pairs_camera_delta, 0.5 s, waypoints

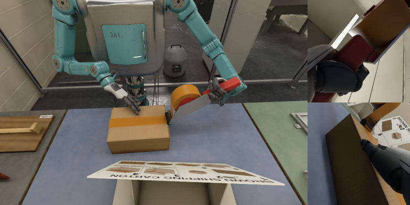R -143 34 742, 11 87 48, 75 25 -61, 30, tips 55 104 75, 26 143 97, 5 153 102. L 224 -13 503, -22 57 -79, 79 58 19, 0, tips 36 -72 97, 20 -36 76, 5 -36 75. Base. Camera 616, -2 -70 -71

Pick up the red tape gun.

R: position x=-1 y=+5 z=+7 rotation rx=+1.7 ry=-2.1 rz=+1.2 grip=-15 thumb thumb_x=+1 thumb_y=+0 thumb_z=+0 index index_x=+5 index_y=-6 index_z=+7 middle middle_x=+2 middle_y=-3 middle_z=+4 | L: position x=-8 y=+5 z=+3 rotation rx=-3.0 ry=-9.2 rz=+4.9 thumb thumb_x=-2 thumb_y=-14 thumb_z=-13 index index_x=+0 index_y=+2 index_z=-6 middle middle_x=+0 middle_y=-1 middle_z=-7 | base forward=+0 left=+0 turn_left=+0.0
